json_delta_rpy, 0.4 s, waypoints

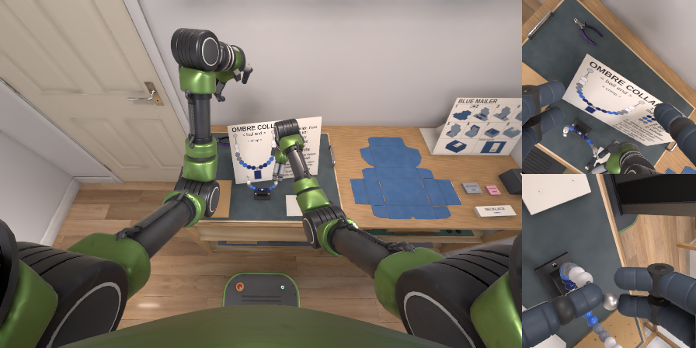R 530 -65 982, -57 13 -81, -79 18 58, 9, tips 0 -13 130, 12 12 130, -12 13 131. L 666 96 1328, 41 8 -91, 56 -81 18, 72, tips 0 45 145, 12 -43 147, -12 -44 146. Base. Camera 103 1 1769, 50 1 -87, 1 -100 0

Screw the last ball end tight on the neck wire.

{"right": {"position": {"x": 3.0, "y": -2.4, "z": -0.5}, "rotation": {"roll": 0.0, "pitch": 0.0, "yaw": 17.5}, "grip": 0.03, "thumb": {"thumb_x": 0.0, "thumb_y": 0.8, "thumb_z": -0.8}, "index": {"index_x": 0.0, "index_y": -7.9, "index_z": 0.0}, "middle": {"middle_x": 0.0, "middle_y": -1.5, "middle_z": -0.8}}, "left": {"position": {"x": -0.2, "y": -0.3, "z": 0.1}, "thumb": {"thumb_x": 0.0, "thumb_y": -0.3, "thumb_z": 0.0}, "index": {"index_x": 0.0, "index_y": 0.1, "index_z": 0.0}, "middle": {"middle_x": 0.0, "middle_y": 0.1, "middle_z": 0.0}}, "base": {"forward": -0.3, "left": -0.2, "turn_left": 0.0}}
